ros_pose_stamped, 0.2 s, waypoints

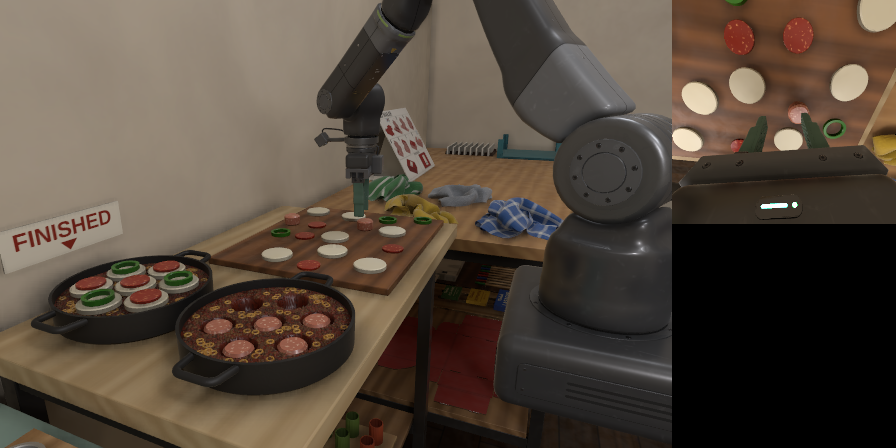R 496 -268 70, -1 1 -100, 22 -98 -1, 49. Base. Camera 140 616 320, 41 -87 -29, -91 -42 -1
pose: {position: {x: 0.4961, y: -0.2676, z: 0.0705}, orientation: {x: -0.994, y: -0.109, z: 0.003, w: 0.003}}
gripper: {position: 0.0486}
base: {forward: 0.0000, left: 0.0000, turn_left: 0.000}

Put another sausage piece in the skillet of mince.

pose: {position: {x: 0.4960, y: -0.2901, z: 0.0629}, orientation: {x: -0.994, y: -0.108, z: 0.002, w: 0.001}}
base: {forward: -0.0001, left: 0.0001, turn_left: 0.000}
